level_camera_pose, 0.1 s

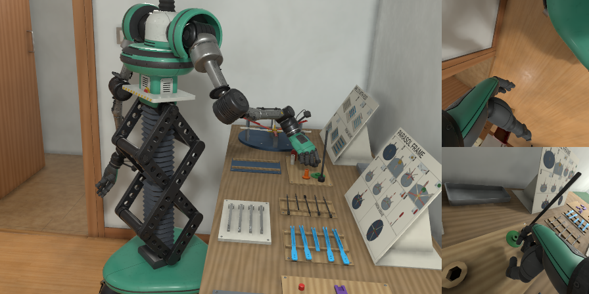R 368 632 1622, 18 98 12, 54 1 -84, 17, tips 17 24 106, 17 70 108, 7 44 74, -10 40 66, -21 39 60. L -556 938 1981, -60 51 -62, 1 -76 -65, 96, tips 15 12 123, 21 -106 124, 4 -106 125, -13 -107 122, -28 -104 102. Base. Camera 1426, 1 33 94, 100 -4 0
R592658656518598512554501416017t500500500i500500500m500500500r500500500l500500500 L361734745440551438501424435096t500500500i500500500m500500500r500500500l500500500 B500500500

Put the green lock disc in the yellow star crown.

R593657654510599509567500426018t501500500l501500500
